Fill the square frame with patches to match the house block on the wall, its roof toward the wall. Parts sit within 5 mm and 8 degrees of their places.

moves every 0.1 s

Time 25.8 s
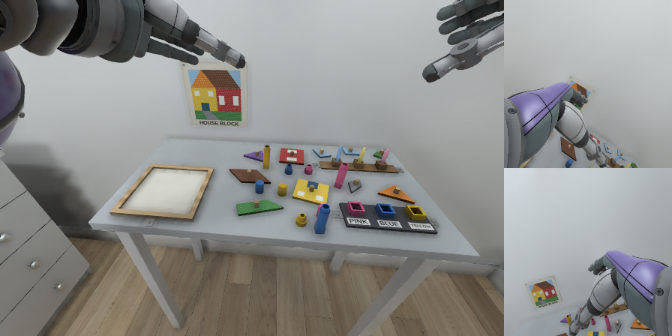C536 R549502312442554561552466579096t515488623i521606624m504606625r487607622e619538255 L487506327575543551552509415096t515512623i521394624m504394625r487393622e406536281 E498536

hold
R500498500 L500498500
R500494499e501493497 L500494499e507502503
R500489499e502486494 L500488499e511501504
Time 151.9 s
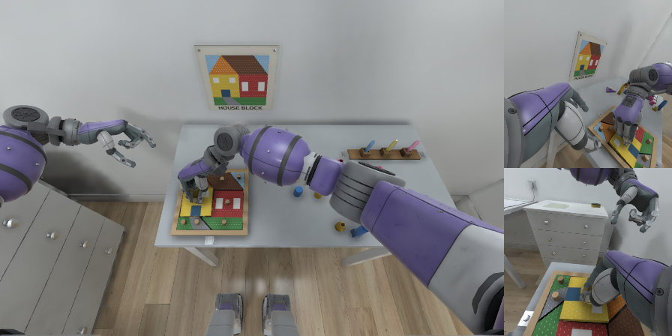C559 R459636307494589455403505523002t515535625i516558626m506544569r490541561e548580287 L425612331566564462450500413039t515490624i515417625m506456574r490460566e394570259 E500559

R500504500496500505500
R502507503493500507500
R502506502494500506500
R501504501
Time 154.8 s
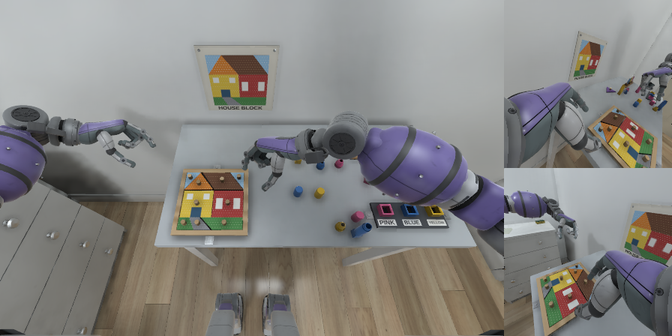C559 R502608311459585466434498575038t515510625i515583625m506544574r490541566e599571268 L425612330566564462450500413039t515490624i515417625m506456574r490460566e394570258 E500559

R500500501
hold
hold
hold
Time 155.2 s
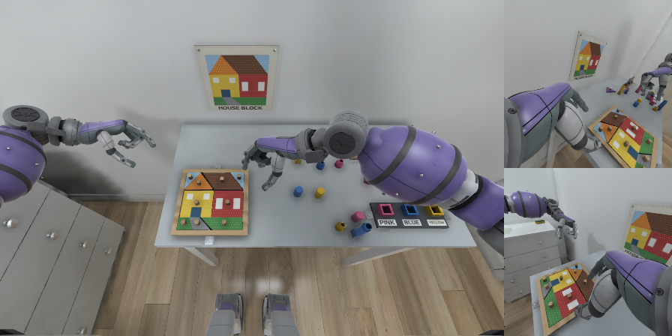C559 R502608311459585466434498575038t515510625i515583625m506544574r490541566e599571268 L425612330566564462450500413039t515490624i515417625m506456574r490460566e394570258 E500559

hold
hold
hold
hold
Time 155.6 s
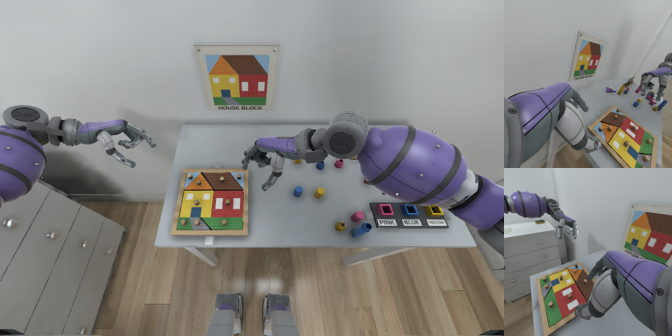C559 R502608311459585466434498575038t515510625i515583625m506544574r490541566e599571268 L425612330566564462450500413039t515490624i515417625m506456574r490460566e394570258 E500559

hold
hold
hold
hold
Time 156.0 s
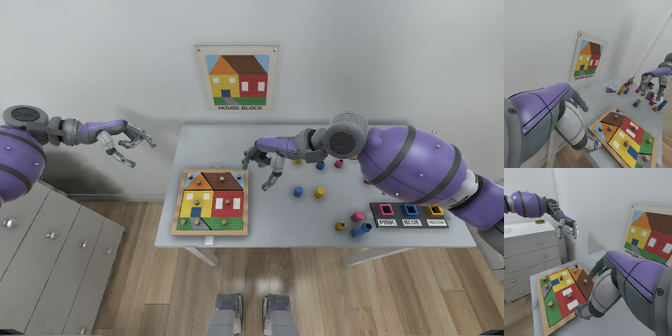C559 R502608311459585466434498575038t515510625i515583625m506544574r490541566e599571268 L425612330566564462450500413039t515490624i515417625m506456574r490460566e394570258 E500559

done
